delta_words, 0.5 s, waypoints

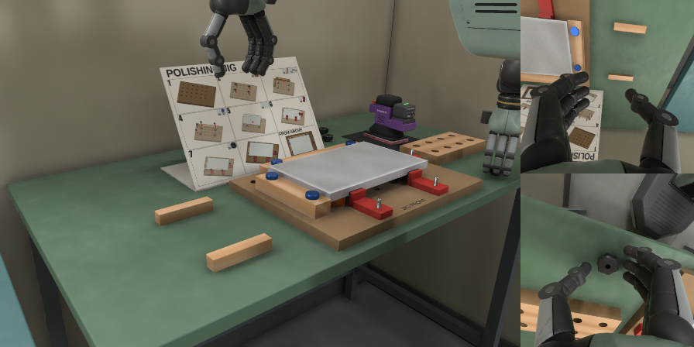R 606 377 1058, 0 100 1, -51 1 -86, 47, tips 0 -34 145, 23 32 146, 0 32 147, -23 32 147. L -39 101 785, 0 100 0, -79 0 -61, 54, tips 0 37 145, 23 -35 146, 0 -35 146, -23 -35 146. Base. Camera 405, 0 36 93, 100 0 0

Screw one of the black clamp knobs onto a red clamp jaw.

R down 12 tipaway 0 open 1t500499500i500500500m500500500r500500500 L right 0 open 1t500501500i500499500m500500500r500500500 B500500500
